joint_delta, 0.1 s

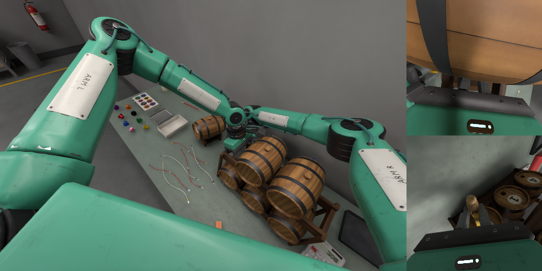R joints 80 10 -113 56 -64 103 -95, 570 -113 70, -66 -22 -72, -42 -69 59, 22. L joints 105 14 -124 104 123 -41 125, 468 -52 166, -22 -36 -91, -85 53 0, 17. Torso joints 694. Base. Camera 129 21 681, 62 17 -76, 26 -96 0

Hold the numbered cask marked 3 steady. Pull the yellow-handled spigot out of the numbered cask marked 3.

R503479487465486524493478 L495496495498499497500483 B500500500
